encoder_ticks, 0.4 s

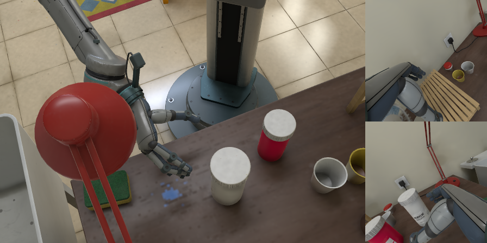R joints 109 37 66 95 -27 -12 29, 596 85 119, -17 89 -43, 98 19 0, 93, tips 15 -8 122, 21 102 120, 4 102 123, -13 103 120, -29 100 99. L joints 134 90 104 104 -31 -159 100, 364 475 305, 0 0 -100, -89 -45 0, 93, tips 15 10 122, 21 -103 119, 4 -105 123, -13 -106 119, -28 -102 98. Torso joints 634. Camera 871 210 782, -42 -21 -88, -33 94 -6
3290,2464,2799,3129,1742,1916,2380,93,15,-8,122,21,102,120,4,102,123,-13,103,120,-29,100,99,3575,3070,3228,3234,1691,243,3185,93,15,10,122,21,-103,119,4,-105,123,-13,-106,119,-28,-102,98,634

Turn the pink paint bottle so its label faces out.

3659,2352,2492,3470,1859,2373,2376,93,15,-8,122,22,102,120,4,102,123,-13,103,120,-29,100,100,3575,3071,3228,3235,1687,246,3181,93,15,10,122,21,-103,119,4,-105,123,-13,-106,119,-28,-102,98,635
